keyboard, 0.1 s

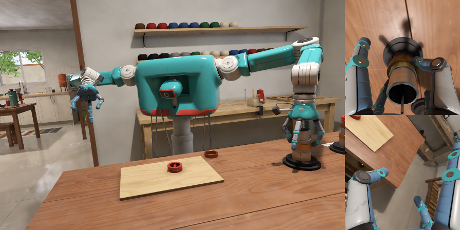R -350 103 838, 16 58 -80, -98 -1 -20, 69, tips 0 -42 123, 96 0 109, 0 41 123, -94 0 111. L 408 240 670, -2 100 -1, -70 0 71, 52, tips 0 32 123, 76 0 122, 0 -33 123, -76 0 122. Base. Camera 319, -1 18 98, 100 7 0

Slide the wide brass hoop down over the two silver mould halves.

L> f4 x15
